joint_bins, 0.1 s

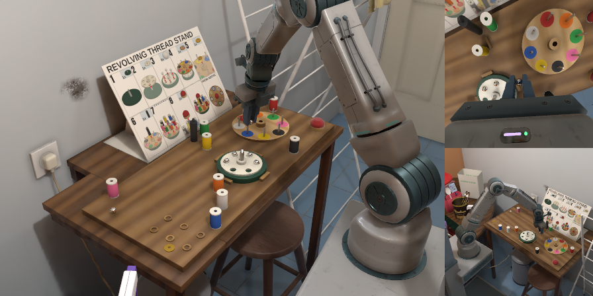R joints 20 34 -18 102 20 36 -26, 524 -305 897, 17 -8 -98, -41 -91 1, 14. Torso joints 486. Camera -14 781 1580, 42 -73 -54, -86 -50 0

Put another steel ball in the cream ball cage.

119 122 125 137 124 130 137 0 128
